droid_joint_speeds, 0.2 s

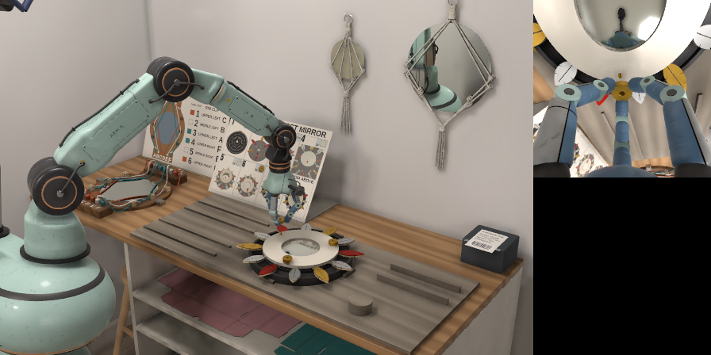R joints 25 41 81 4 51 -163, 510 -253 104, -1 -1 -100, -72 70 0, 21, tips 0 -18 146, 15 9 147, -17 10 146. Torso joints 259. Base. Camera -850 -1347 950, 71 59 -38, 64 -77 -2

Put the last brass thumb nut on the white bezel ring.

[-0.01, 0.13, 0.01, 0.03, -0.15, -0.02, 0.96, 0.000, 0.000, 0.000, 0.000, 0.000, 0.000, 0.000, 0.000, 0.000, 0.000, 0.000, 0.000, 0.00]
